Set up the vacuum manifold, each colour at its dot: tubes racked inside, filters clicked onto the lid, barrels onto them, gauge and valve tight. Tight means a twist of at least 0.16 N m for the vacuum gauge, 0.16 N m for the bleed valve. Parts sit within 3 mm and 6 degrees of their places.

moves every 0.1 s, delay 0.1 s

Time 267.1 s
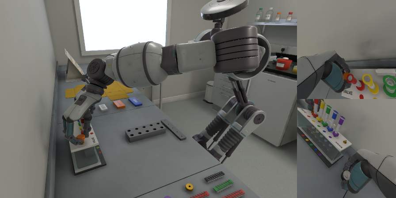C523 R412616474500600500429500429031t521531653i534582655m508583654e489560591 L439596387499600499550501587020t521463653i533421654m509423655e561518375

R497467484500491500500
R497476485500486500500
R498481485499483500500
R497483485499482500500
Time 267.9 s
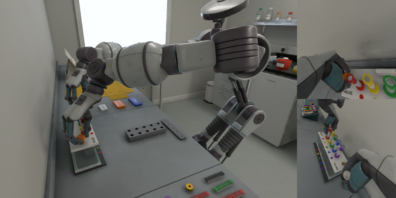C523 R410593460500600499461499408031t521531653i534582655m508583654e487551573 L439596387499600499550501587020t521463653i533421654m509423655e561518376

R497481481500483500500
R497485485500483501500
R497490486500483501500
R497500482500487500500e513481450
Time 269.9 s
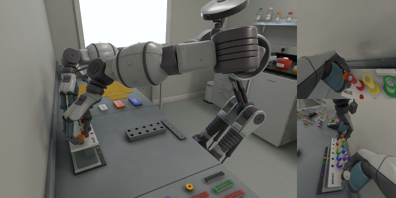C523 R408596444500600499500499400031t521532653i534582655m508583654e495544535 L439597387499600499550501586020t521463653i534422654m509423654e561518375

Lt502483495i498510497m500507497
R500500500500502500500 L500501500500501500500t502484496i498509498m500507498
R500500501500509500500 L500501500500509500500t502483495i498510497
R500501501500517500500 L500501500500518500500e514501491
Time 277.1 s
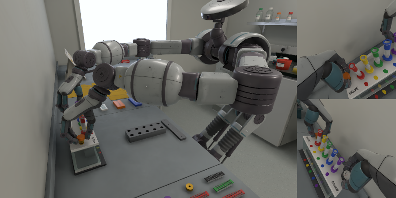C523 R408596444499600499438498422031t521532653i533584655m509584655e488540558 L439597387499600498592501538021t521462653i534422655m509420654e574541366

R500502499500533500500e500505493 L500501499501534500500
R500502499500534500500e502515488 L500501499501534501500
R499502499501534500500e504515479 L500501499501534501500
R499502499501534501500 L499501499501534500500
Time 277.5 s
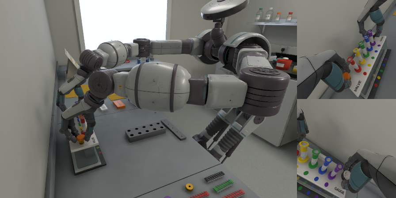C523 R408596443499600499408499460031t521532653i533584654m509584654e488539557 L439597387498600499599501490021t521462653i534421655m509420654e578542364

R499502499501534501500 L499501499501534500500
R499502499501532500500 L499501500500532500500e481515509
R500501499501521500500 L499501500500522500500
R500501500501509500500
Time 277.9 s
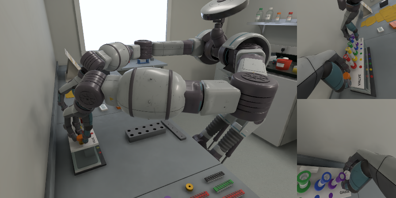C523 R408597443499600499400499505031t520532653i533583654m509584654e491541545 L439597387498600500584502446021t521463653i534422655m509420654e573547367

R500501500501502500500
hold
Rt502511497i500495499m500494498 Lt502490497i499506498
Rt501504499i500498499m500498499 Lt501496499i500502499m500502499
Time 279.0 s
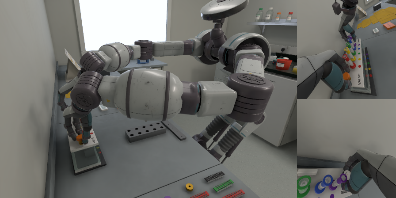C523 R408597443499600500400499508038t520529653i534587654m509587655e492541542 L439597387498600500582502443027t521466653i534419655m509417654e571548367

Rt501498500m500502500 Lt500503500m500498500
R500500500500498500500 L500500500500499500500t500501500m500501500
R500500500500487500500 L500500500500487500500
R500500501500474500500 L500499500500474500500
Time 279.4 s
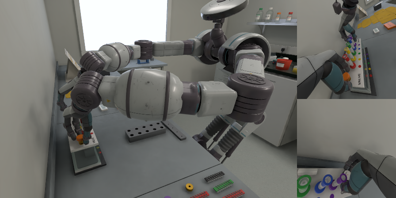C523 R408597443499600500400499505044t521526653i534590654m509590655e492541542 L439597387498600500583502445035t521470653i534415655m509414654e571548367

R500500502500467500500e492503533 L501498501500467500500
R500499502499465500500e493496530 L501498502500465500500
R500500502499465499500e495488525 L500499501500465500500e508500497
R499501502499465499500e496485519 L499500501500465501500e502513500
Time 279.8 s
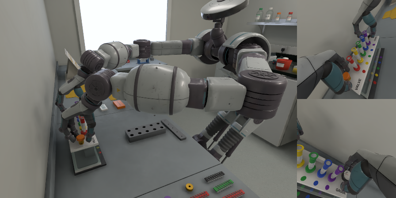C523 R408596443498600500409498459044t521526653i534590654m509590655e489541554 L439597387499600500599501490035t521470653i534415655m509415654e577544365

R499500500499466499500e498493512 L499501501500465500500e496521503
R499499500499467499500 L499500501499466500500e489524507
R499499501499467499500 L499499501499467500500e484526510
R499500502499468499500 L499500501499468500500
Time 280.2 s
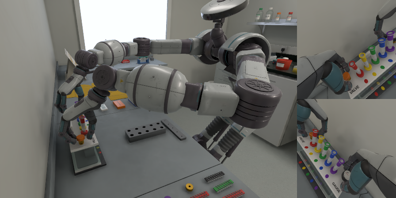C523 R408596443499600500439499421044t521526653i534590654m509590655e488538558 L439597387499600500592501539035t521470653i534415655m509415654e576552366

R499501501499470499500 L499501501499470499500
R499500499499473500500 L499499500499473499500
R499500500500475500500 L500499500499474499500
R500500500500476500500 L500500500499475499500
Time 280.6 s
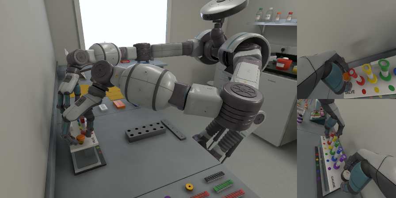C523 R408596444499600498477498403044t521526653i534590654m509590655e490546551 L439597387499600500568501574035t521470653i534415655m509415654e568557370

R500499499500482500500 L500500500499482499500
L500500500499492499500
hold
R501499501501500500500
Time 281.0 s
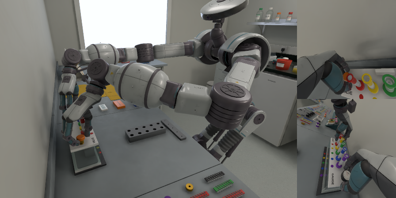C523 R408597443500600498497498400044t521526653i534590654m509590655e494545538 L439597387499600499551501586035t521470653i534415655m509415654e562558374

hold
Rt500501500m500499500 Lt500499500i500501500
Rt500505500i500497500m500496500 Lt500496500i500504500m500503500
R499500500i500496500m500495500 Lt500495500i500505500m500504500
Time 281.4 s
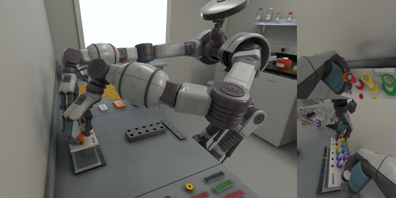C523 R408596444500600499497499400044t521526653i534590654m509590655e494545537 L439596387500600499551501586034t521469653i534415655m509415654e562558374

Rt500505500m500495500 Lt500495500i500505500m500504500
Rt500504500i500496500m500495500 Lt500496500i500505500m500504500
Ri500496500m500499500 Lt500496500i499500500m500504500
Rt500498500i500496500 Lt500501500m500504500
Rt500503499i499500500m500497499 Lt500497499i499503499m500501499
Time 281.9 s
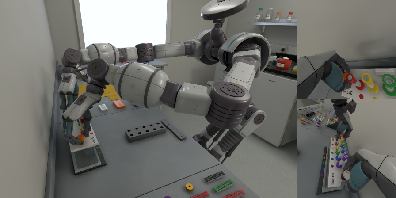C523 R408596444500600499497499400034t521531653i534585655m509585655e494545537 L439596387500600499551501586024t521464653i534419655m509420654e562557374

Rt501509498i499498499m500494498 Lt501492498i499507499m500502499
Rt501511498i499497499 Lt501490498m500503499
Lm500504499
R500500500500507500500 L500500501500507500500t501490497i500506498
R500500500500518500500e487499541 L500500500500517500500
R501500501500524500500m499494498 L500500501500524500500
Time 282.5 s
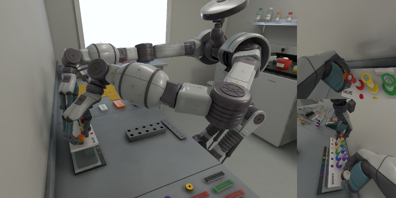C523 R408596444500600499493499400032t521532653i533585654m509584654e493546540 L439596387500600499554501584022t521463653i534421655m509420654e563557373

R501501501500525500500t501511498i500496499 L501500500500526501500t501491498
R501501500499526500500t501512497i500494499m499493498e493488530 L501501500501527501500
R501501500499529500500t501513497 L501500500501529500500t501490498i499507499m499505498e520494489
R500501501500531500500 L500500500501532500500t501489497i498507498m499506498
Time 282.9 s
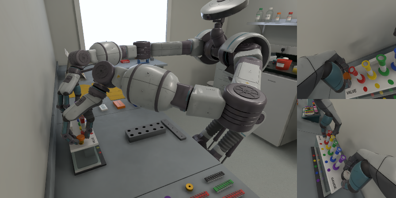C523 R408596444499600499458499409032t521532653i534585654m509584654e489542555 L439597387499600498581502559021t522462653i534421655m509420654e571557369

R500502501500533500500m500492498e499482507 L500500500501533501500t501488497i498508498e516494492
R500502500500535501500e500493499 L500501499501534501500
R500502500500536501500e501508493 L500500499501536500500
R500502500501537500500e503518483 L499500499501537500500
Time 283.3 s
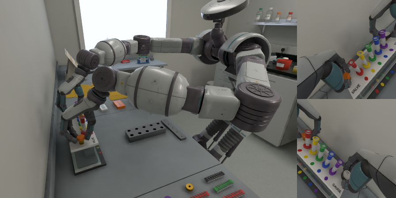C523 R408596444499600499421499438031t521533653i534585654m509584655e488535559 L439597387499600498599501515021t521462653i534422655m508421654e577555366

R499502500501537500500e505522475 L498501499501537500500
R499502500501537500500 L498501499501537500500
R499502500501536500500 L499501499501536500500
R499502500501524500500 L499500500500524500500
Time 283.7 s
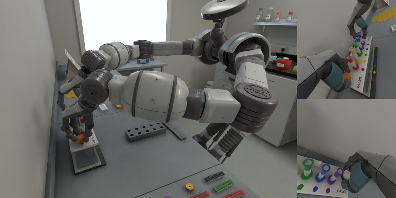C523 R408596444499600499401499487031t522532653i534584654m509584655e490542550 L439597386499600500592501462021t521463653i534422655m508421654e574556367

R500501500501510501500
R500501501
R500501501501500500500 L499501501500500499500
hold
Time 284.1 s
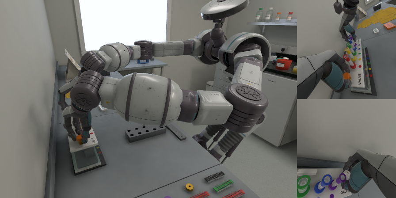C523 R408596443498600499400498509031t521532653i534584654m509584655e492541543 L439597386498600500582502443021t522463653i534422655m508421654e570557369

L500500501500500500500
hold
hold
Rt501510498i499496499m500495498 Lt500489497i499505498m500504498
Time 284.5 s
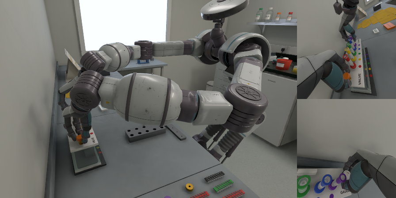C523 R408596443498600500400498508032t521532653i534584654m509584655e492541543 L439597386498600501582502443021t521463653i534422654m508421654e570557369

Rt500504499i500498499m500498499 Lt500496499i500502499m500502499
Rt500499500i500501500m500501500 Lt500501500i500499500m500499500
hold
Rt500499500i500501500m500501500 Li500499500m500499500
Rt500499500i500501500m500501500 Lt501500500i500499500m500499500
Rt500498500i500503500m500503500 L499501500t500502500i500497500m500497500
Rt500495500i500505500m500504500 Lt500505500i500494500m500494500
Rt500496500i500503500 Lt500505500i500495500m501496500
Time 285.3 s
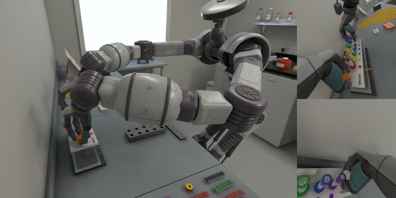C523 R408597444498600500400498508037t521529653i534587654m509586655e492541543 L439597387498600501582502443026t521466653i534420655m508419654e570557369

Rm500503500
R500500500500498500500i499500500 L501500500500498500500t500501500
R500500500500486500500 L501500500500486500500t500499500
R500500500500473499500 L501500500500472500500
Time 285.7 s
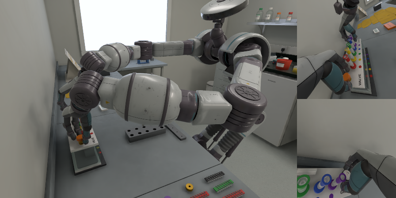C523 R408597444498600500400498507044t521526653i534590654m509590655e492541543 L439597387498600501583502444035t521470653i534415655m509415654e570557369

R499500502500465499500e493505534 L501499501500465500500
R500499502499463500500e492495530 L500498503500463500500
R499499502499463500500e495486526 L500499502500463500500e507508498
R499500501499463499500e497488518 L500501501500463500500e498523505
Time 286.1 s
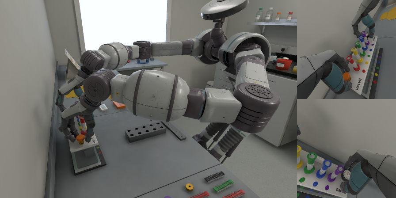C523 R408597444498600501407499463044t521526653i533590654m509591655e489542555 L439597387499600500599501487034t521469653i534415655m509415654e577555366

R499499500499464499500e498498510 L500501500499464500500e491529510
R499499499498466499500 L499500500499466500500
R499500500498467499500 L499500501499467500500
R499499501499468499500 L499499501499468500500
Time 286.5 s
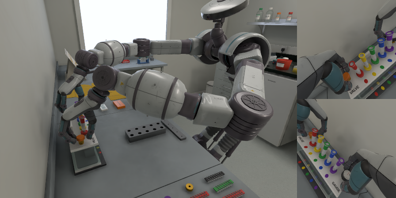C523 R408597444499600500438499422044t521526653i533590654m509591655e488541559 L439597387499600500593501538034t521469653i534415655m509415654e574564369

R499499500499471499500e506509477 L500499501499471499500
R499500499500474500500 L500500500499473499500
R499499499500475500500 L500500500499474499500
R500500500500477500500 L500500500499477499500
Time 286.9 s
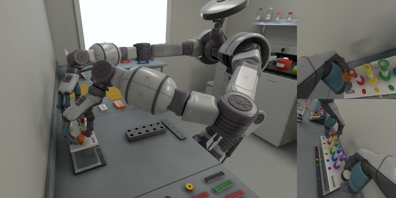C523 R408596444499600499476499403044t521526653i533590654m509591655e490546550 L439596387499600500568501573034t521469653i534415655m509415654e566566373

R501500500500487500500 L500499501499487499500
R501500500501496500500
hold
hold
